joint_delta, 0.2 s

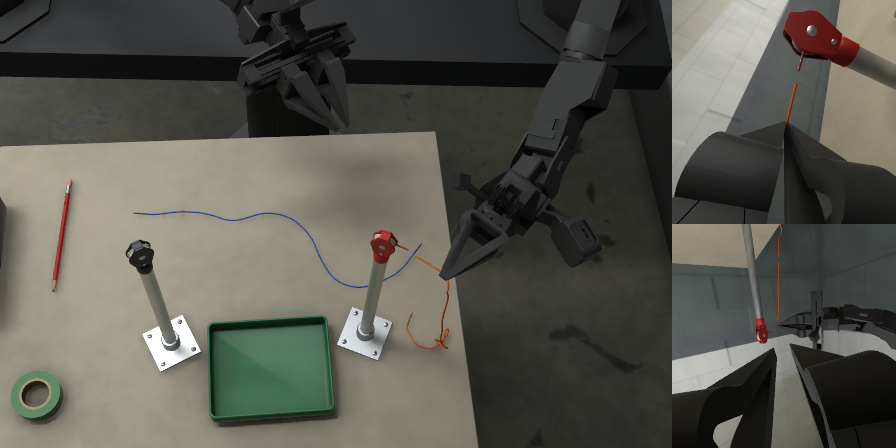R joints 63 28 81 70 -32 -73, 444 67 280, 83 55 -10, -56 82 -16, 14. L joints 21 23 92 142 29 -49, 638 188 281, 79 -61 -3, -9 -8 -99, 1. Camera 1031 22 1178, -45 4 -89, 1 100 4

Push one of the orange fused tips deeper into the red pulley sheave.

L500500500500500500499
